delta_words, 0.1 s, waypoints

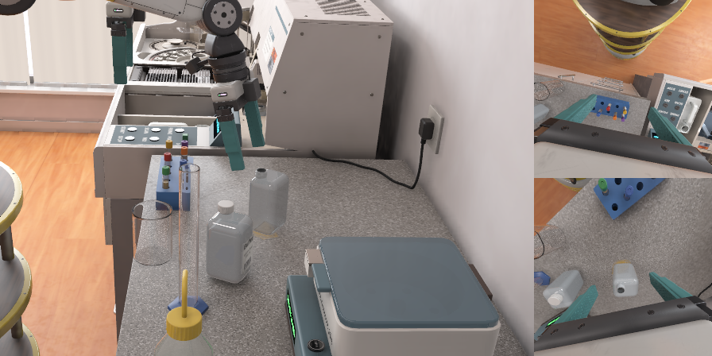R -8 515 1195, 25 97 -8, 30 0 95, 110. L -268 416 1353, 0 100 0, -8 0 100, 110. Camera 672, 2 43 90, 100 -6 0

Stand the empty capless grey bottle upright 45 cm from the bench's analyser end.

R right 9 down 16 near 2 tipaway 0 L near 1 tipaway 0
